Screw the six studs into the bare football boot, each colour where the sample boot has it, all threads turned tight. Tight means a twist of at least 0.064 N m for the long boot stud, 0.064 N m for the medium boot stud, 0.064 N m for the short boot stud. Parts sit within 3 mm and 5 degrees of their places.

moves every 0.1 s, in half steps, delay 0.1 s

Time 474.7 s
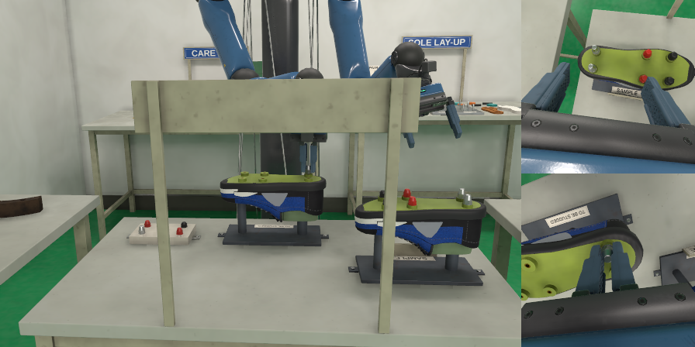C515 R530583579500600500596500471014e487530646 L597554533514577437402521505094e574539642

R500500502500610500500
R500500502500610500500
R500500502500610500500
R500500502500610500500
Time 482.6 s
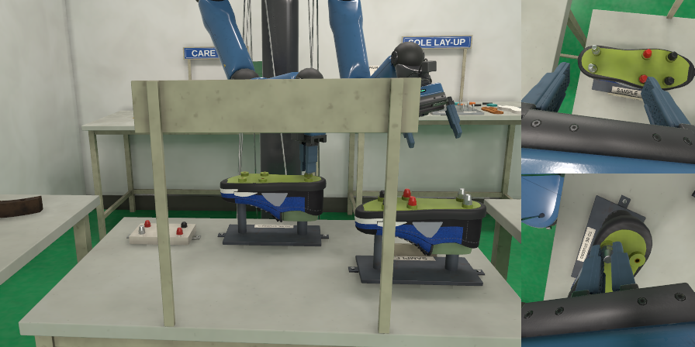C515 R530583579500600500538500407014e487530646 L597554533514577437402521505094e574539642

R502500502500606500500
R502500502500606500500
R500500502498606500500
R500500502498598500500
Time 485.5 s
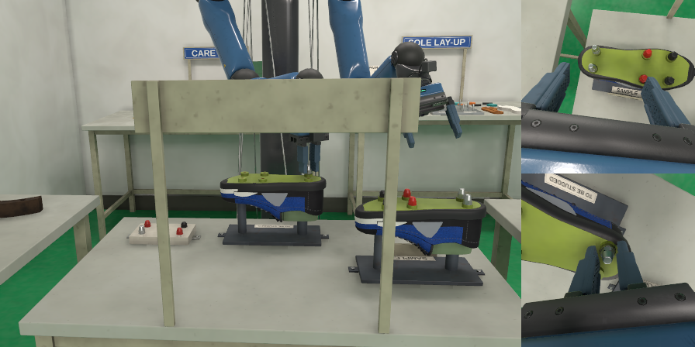C515 R530583579500600500583500556025e487530647 L597554533514577437402521505094e574539642

R500500500500394500500
R500498502500394500500
R500498502500394500500
R500500500500394500500
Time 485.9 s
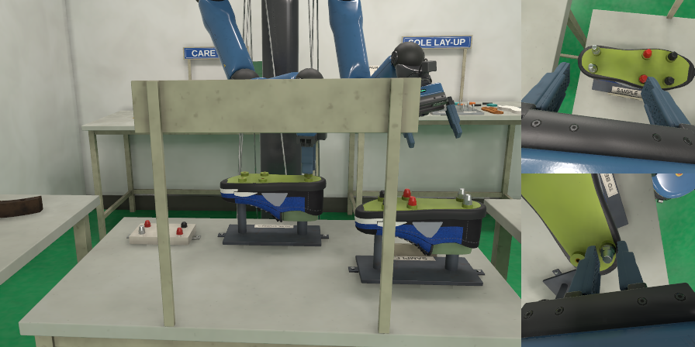C515 R530583579500600500517500598025e487530647 L597554533514577437402521505094e574539642

R500500500500394500500
R498500500500394500500
R498500500500394500500
R500500500498396500500
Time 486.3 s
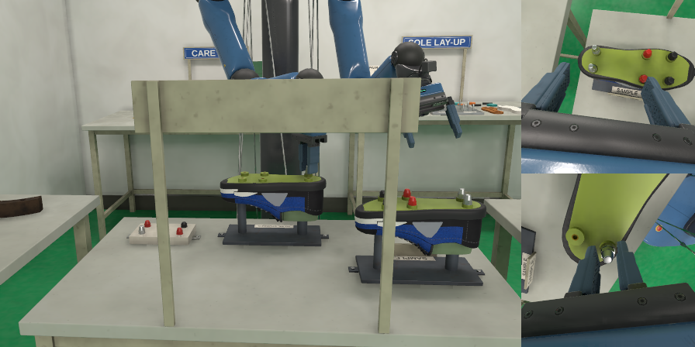C515 R530583579500600500441500581025e487530646 L597554533514577437402521505094e574539642

R500498500498396500500
R500498502500418500500
R500500502500460500500
R500500500
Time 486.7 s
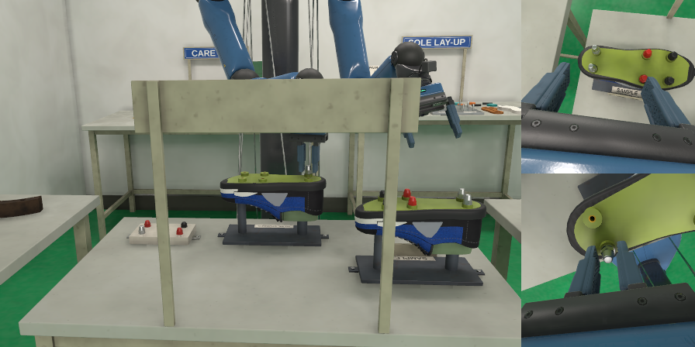C515 R530583579500600500404500528025e487530647 L597554533514577437402521505094e574539642

hold
hold
R500500500500500500484
hold
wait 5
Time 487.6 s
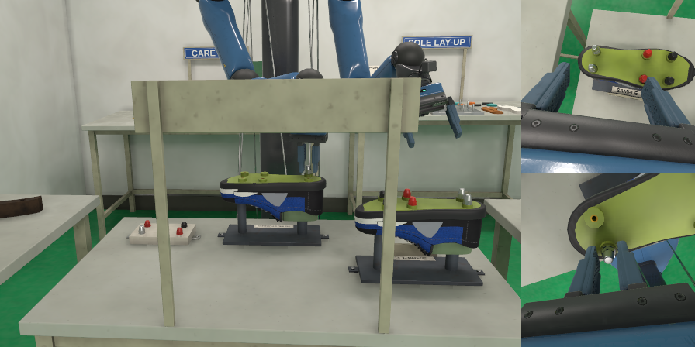C515 R530583579500600500403500526025e487530647 L597554533514577437402521505094e574539642

hold
hold
hold
R500498500500524500494
R500498500500566500500
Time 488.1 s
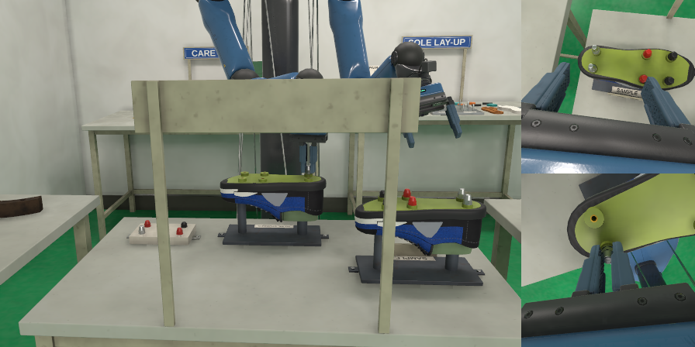C515 R530583579500600500403500526015e487530647 L597554533514577437402521505094e574539642

R500498500500596500500
R500500500500606500500
R500500500500606500500
R500500500500606500500
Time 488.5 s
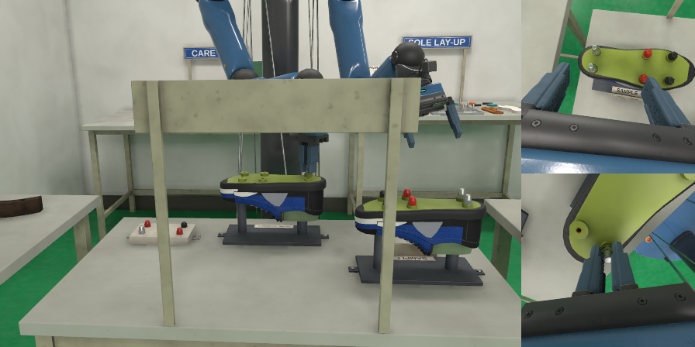C515 R530583579500600500438500578014e487530647 L597554533514577437402521505094e574539642

R500500500500606500500
R500500500500606500500
R500500500500606500500
R500500500500604500500
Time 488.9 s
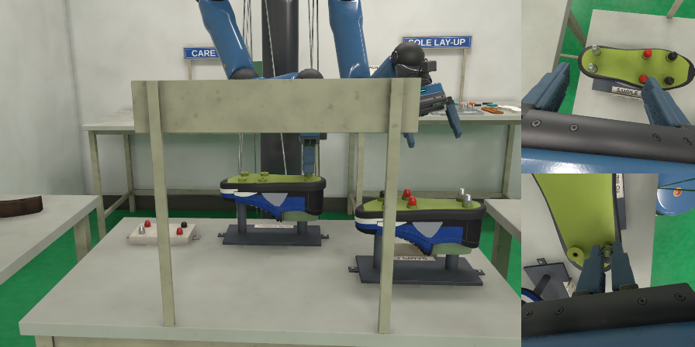C515 R530583579500600500514500599014e487530646 L597554533514577437402521505094e574539642

R500500500500604500500
R500500502500606500500
R500500502500608500500
R500500502500606500500
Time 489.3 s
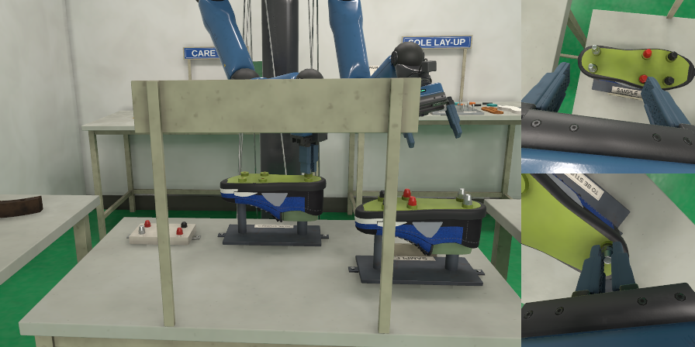C515 R530583579500600500581500559014e487530646 L597554533514577437402521505094e574539642

R500500502500606500500
R500500502500606500500
R500500502500606500500
R500500502500606500500
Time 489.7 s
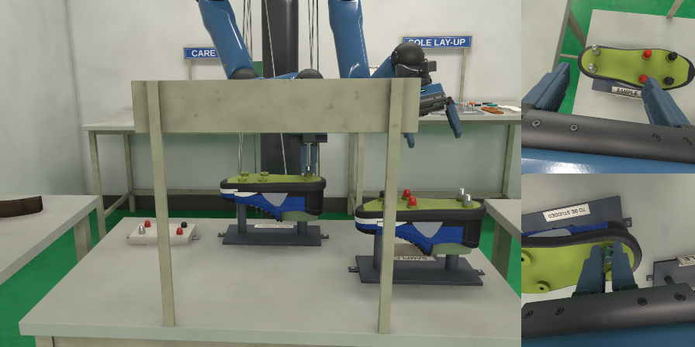C515 R530583579500600500598500483014e487530646 L597554533514577437402521505094e574539642

R500500502500606500500
R500500502500606500500
R500500502500606500500
R500500502498606500500
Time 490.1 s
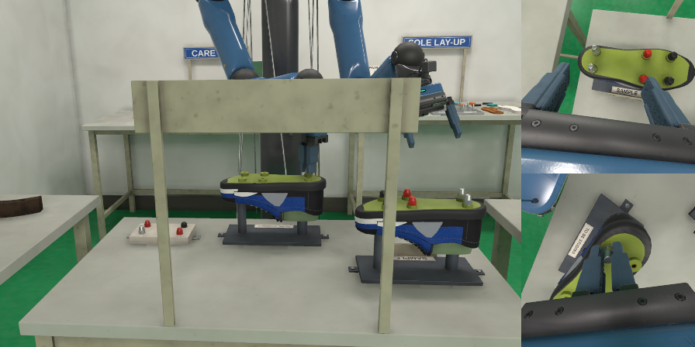C515 R530583579500600501556500417014e487530646 L597554533514577437402521505094e574539642

R500500500498606500500
R500500500500606500500
R500500500500606500500
R500500500500606500500
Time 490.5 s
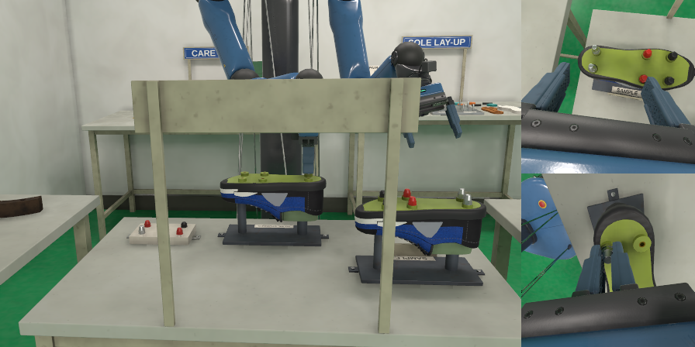C515 R530583579500600500479500402014e487530646 L597554533514577437402521505094e574539642

R500500500500582500500
R500500500500540500500
hold
hold
